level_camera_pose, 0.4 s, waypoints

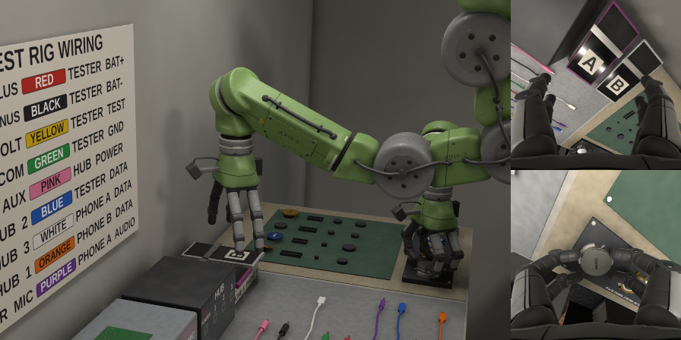R 359 587 1314, 0 100 0, -34 0 94, 38, tips 19 -27 131, 18 27 130, -18 27 131, -18 -27 130. L -27 479 1218, 0 100 1, -37 -1 93, 126, tips 18 74 147, 18 -74 147, -18 -74 147, -18 74 147. Base. Camera 1412, 1 29 96, 100 -2 0
R590647579500600500466500594038t500500500i500500500m500500500r500500500 L493620554500600501463499593126t500500500i500500500m500500500r500500500 B500500500

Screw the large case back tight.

R590647579500600500456500590038t500502500i500499500m500499500r500501500 L493620555500600500464500593126
